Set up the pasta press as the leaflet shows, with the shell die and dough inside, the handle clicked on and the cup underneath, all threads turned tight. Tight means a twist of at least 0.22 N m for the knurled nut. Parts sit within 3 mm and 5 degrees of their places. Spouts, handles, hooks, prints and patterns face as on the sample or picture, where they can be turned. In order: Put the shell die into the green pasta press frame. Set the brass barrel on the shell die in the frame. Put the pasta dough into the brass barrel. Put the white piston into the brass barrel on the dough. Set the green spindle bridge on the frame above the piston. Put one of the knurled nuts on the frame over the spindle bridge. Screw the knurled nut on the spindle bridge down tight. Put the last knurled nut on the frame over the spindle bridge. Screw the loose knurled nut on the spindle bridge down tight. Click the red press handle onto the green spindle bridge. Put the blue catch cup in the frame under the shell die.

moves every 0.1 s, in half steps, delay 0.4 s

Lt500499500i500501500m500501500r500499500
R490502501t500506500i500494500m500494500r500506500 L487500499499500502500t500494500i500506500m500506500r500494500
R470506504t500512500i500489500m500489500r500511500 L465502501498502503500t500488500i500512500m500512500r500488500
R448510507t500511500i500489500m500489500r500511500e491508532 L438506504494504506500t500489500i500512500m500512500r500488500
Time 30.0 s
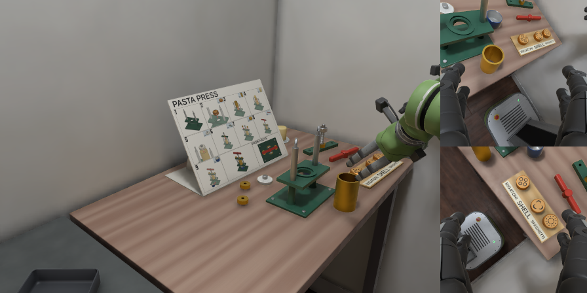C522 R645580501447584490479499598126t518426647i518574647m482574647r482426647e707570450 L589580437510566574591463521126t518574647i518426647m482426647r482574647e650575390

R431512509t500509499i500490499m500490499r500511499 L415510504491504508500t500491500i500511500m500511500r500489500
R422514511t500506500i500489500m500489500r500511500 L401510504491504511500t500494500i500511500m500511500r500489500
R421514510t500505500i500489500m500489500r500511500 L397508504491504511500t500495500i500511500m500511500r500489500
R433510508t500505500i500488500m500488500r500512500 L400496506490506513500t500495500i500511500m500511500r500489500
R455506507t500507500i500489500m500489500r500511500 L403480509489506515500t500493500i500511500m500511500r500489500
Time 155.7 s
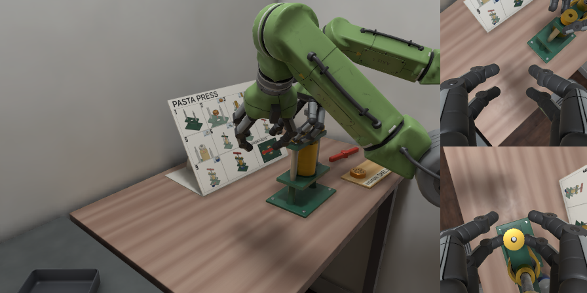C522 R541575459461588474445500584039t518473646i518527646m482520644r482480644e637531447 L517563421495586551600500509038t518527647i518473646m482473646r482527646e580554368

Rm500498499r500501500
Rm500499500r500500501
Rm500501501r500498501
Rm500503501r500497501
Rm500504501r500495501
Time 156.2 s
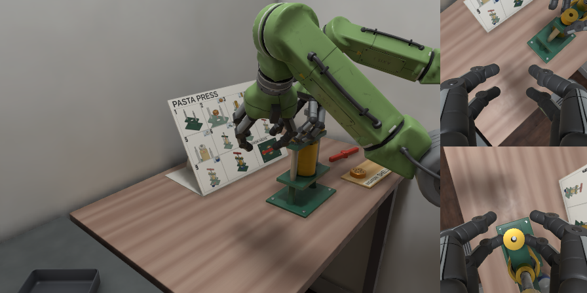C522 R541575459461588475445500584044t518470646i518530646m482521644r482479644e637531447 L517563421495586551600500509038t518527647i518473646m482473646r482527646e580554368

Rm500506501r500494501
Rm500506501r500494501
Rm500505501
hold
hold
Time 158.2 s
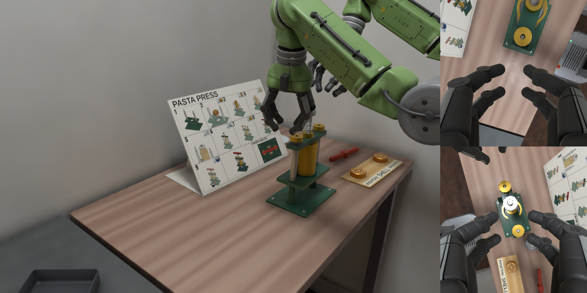C522 R565551482460588474445500584039t518473647i518527646m482527646r482473646e646527455 L535564448503598518589505456024t518520647i518480647m482480647r482520647e582538387

R540568555 L517552523492514502500
R530554540 L508552509
R520538525 L504540498
R511518509 L501520494502500501500
R504504500
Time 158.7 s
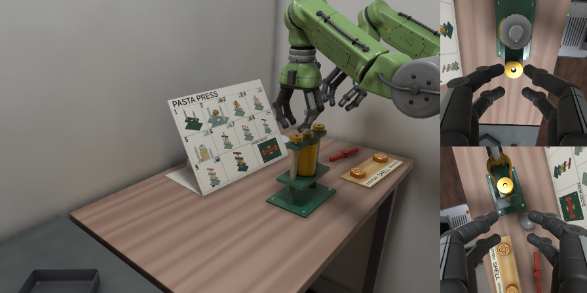C522 R580568500461588473445500583039t518473647i518527646m482527646r482473646e653535460 L544570461501600500576500435024t518520647i518480647m482480647r482520647e585531399

hold
hold
hold
hold
R500498496
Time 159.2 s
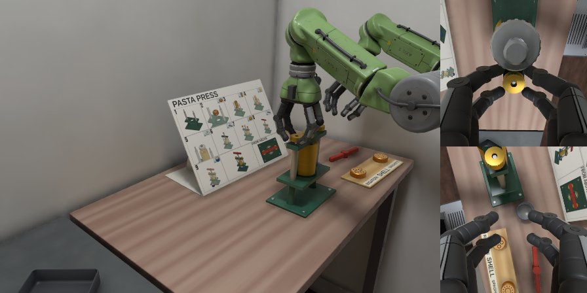C522 R584575505461588474445500583039t518473647i518527646m482527646r482473646e655539463 L544577461500600500575500433024t518520647i518480647m482480647r482520647e585538400

R498498495 L500498496
Le501456494
hold
hold
L510500490
L522500482
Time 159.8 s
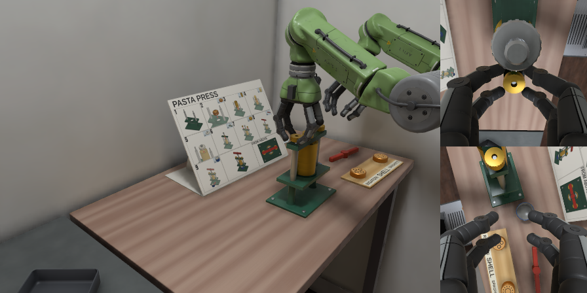C522 R584575505461588474445500583039t518473647i518527646m482527646r482473646e655539463 L544577461500600500575500434024t518520647i518480647m482480647r482520647e585538400

Re498502503 L531500502e515492497
L533500528e507488520
L510500543
L478502538m500512498
L464498507m500509498
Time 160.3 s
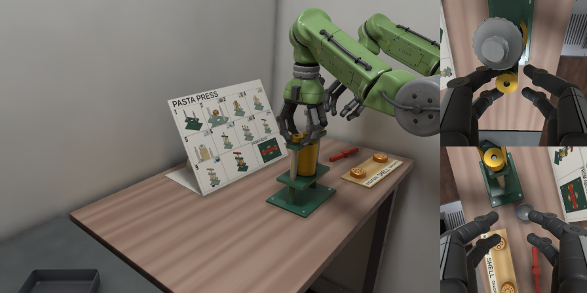C522 R584575505461588474445500583039t518473647i518527646m482527646r482473646e655539463 L546577459499600500575501434025t518520647i518479647m482477647r482520647e587539398

L459498470m500502500r500494499
L451500449m500499500r500488498
L454498444500502500500r500487497
L483500444r500495499
L520500456t498490498r500500499
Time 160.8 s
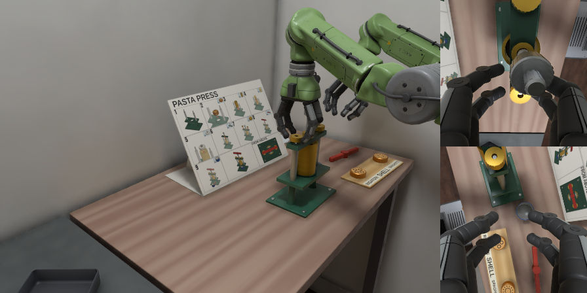C522 R584575505461588474445500583039t518473647i518527646m482527646r482473646e655540463 L544577466500600500575500434025t518520647i518480647m482481646r482531648e585536404

L544500495t499494498r500502500
L550500533t500499499
L554502547i500509498r500501501
L545500546i500513497
Re498502503 L513498546i500506499e493474533
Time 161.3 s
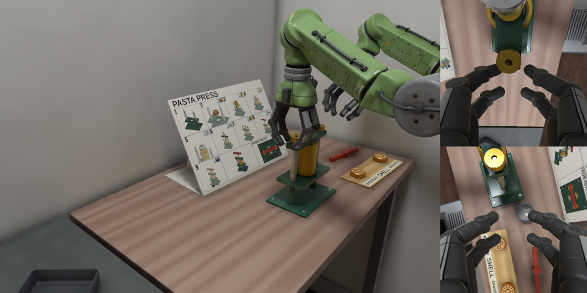C522 R583575505461588474445500583039t518473647i518527646m482527646r482473646e655540463 L541577454500600500575500433030t518520647i518474648m482480647r482519646e585538395

L479500537i500501500m500511498
L461498503
L457498471m500502500
L451500452i500499500r500489497
L454498447m500499500r500488497
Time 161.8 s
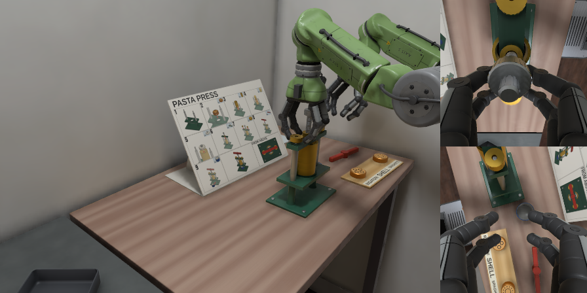C522 R584575505461588474445500583039t518473647i518527646m482527646r482473646e655540463 L548577466500600499574499433023t518520646i518481646m482477647r482522647e587536402

L483500444t499497500r500496499
L518500455t498490498
L542500494t499495499r500502501
L551500531t500499500
L556502548i500509498
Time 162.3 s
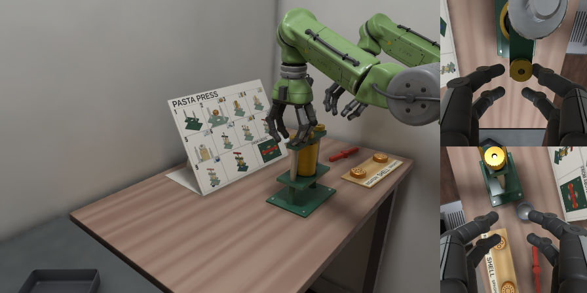C522 R584575505461588474445500583039t518473647i518527646m482527646r482473646e655540463 L538577458500600500574500433032t519528648i518480646m482480647r482519646e583535399

L545500546i500513498
L513496546i500506499
Re498502503 L481498538i500501500m500511498e475480536
L462498506m500508498
L457498471m500502500r500495499
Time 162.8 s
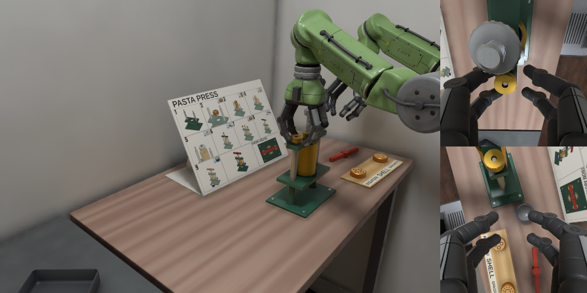C522 R583575505461588474445500583039t518473647i518527646m482527646r482473646e655540463 L547577461499600499575500434026t518520647i518478647m482473648r482520647e588537398

L450500451i500499500r500489497
L455500445r500487497
L484500443r500495499
L518500455t498490498r500500501
L542500494r500502501
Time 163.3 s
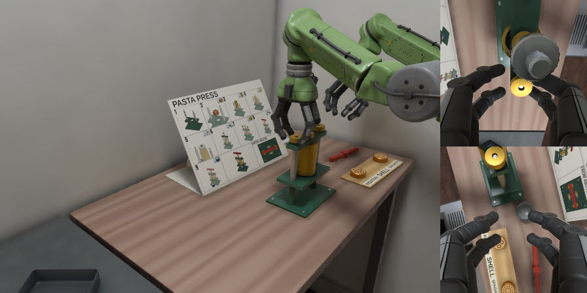C522 R584575505461588474445500583039t518473647i518527646m482527646r482473646e655540463 L542577463500600499575499433024t518520647i518480646m482481646r482526648e584534402

L551500531t500499500
L555502549i500509499
L544500548i500513498
L513496546t500501500
L481500538i500501500m500510498
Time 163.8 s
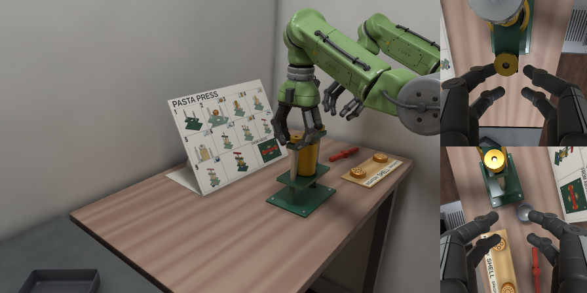C522 R583575505461588474445500583039t518473647i518527646m482527646r482473646e655540463 L543577455500600500575500434034t518520647i518469648m482480647r482520647e586537395

L463498504i500499500m500507498
L461498471m500502499
L480500463r500489498
L506500473m500499500r500488497
L512500486
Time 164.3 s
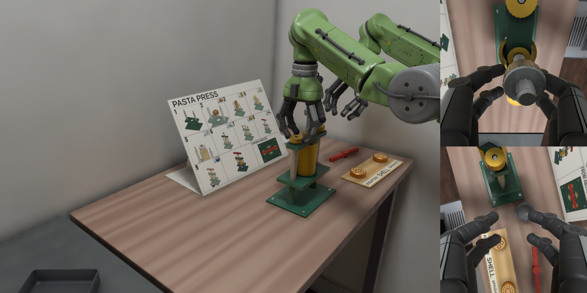C522 R584575505461588474445500583039t518473647i518527646m482527646r482473646e655540463 L546577467500600499575499433024t518521647i518481647m482479647r482528648e586535404

L507498495r500499500
Lr500502501
hold
L498498499
L488498505r500501500
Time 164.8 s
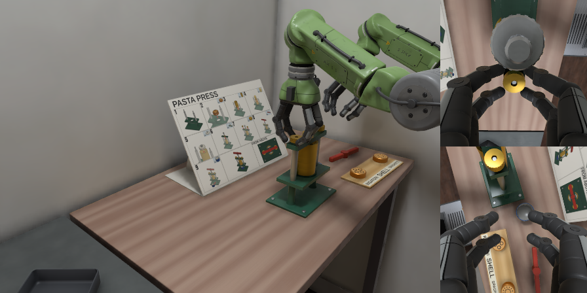C522 R583575505461588474445500583039t518473647i518527646m482527646r482473646e655540463 L544578461500600500574500433025t518521647i518480647m482480646r482518646e586537400

L478498506
L469500485
L464500459
L487500446t499493498
L519500454t499488497
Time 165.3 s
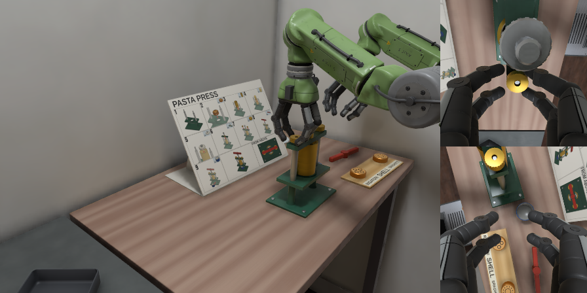C522 R584575505461588474445500583039t518473647i518527646m482527646r482473646e655540463 L542577462500600500574500433025t518521647i518480647m482480646r482520647e585536401

L542500491
L551500531500500500500t500499500
L555502549t500502501i500510498
L547500547i500514497
L516496546i500507499
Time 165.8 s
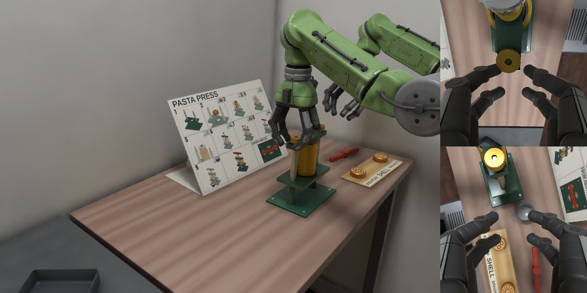C522 R583575505461588474445500583039t518473647i518527646m482527646r482473646e655540463 L541577454500600500575500433029t518519646i518474648m482480646r482521647e585538395

L481500538i500501500m500510498
L460498505i500498501m500508499
L457498471m500502500r500495499
L452500450r500488498
L455500445m500499500r500487497
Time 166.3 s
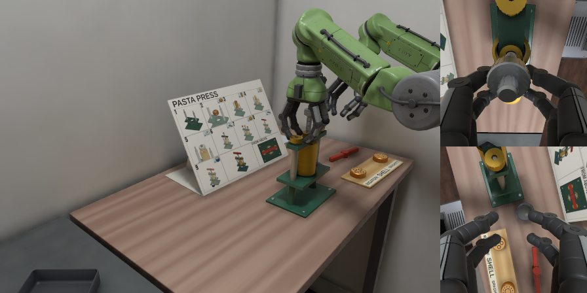C522 R584575505461588474445500583039t518473647i518527646m482527646r482473646e655540463 L548578466500600500575500433022t518520647i518482646m482476647r482521647e587538402

L486500444r500495499
L521500455t498489498r500500499
L542500494r500502500
L550500533t500499500i500503499
L554500547i500510498
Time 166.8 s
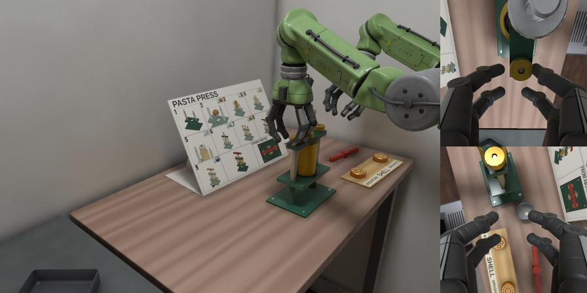C522 R584575505461588474445500583039t518473647i518527646m482527646r482473646e655540463 L538577457500600500575500433032t519528648i518480647m482480647r482519646e583537400

L545500546i500514497
L515498547i500505499
L484498539m500510498
L463498504i500498501m500507499
L464498475502498501500t500503500i500496500m500500499r500497499
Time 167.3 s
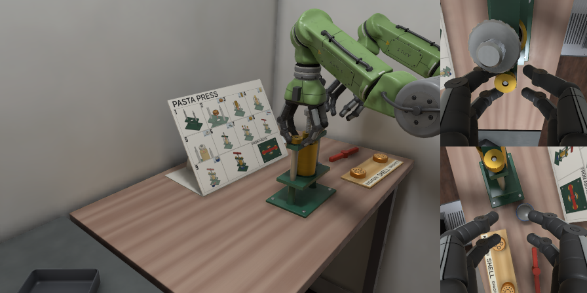C522 R583575505461588474445500583039t518473647i518527646m482527646r482473646e655540463 L547577460499600500575501434026t518520647i518478647m482474648r482520646e588539398

L482500467502486501500m500498500r500491498
L504498472502470501500r500490498
L512500484500440500500i500499500r500495499
L508498491500416500500r500499500
L501498482500440500500r500501500
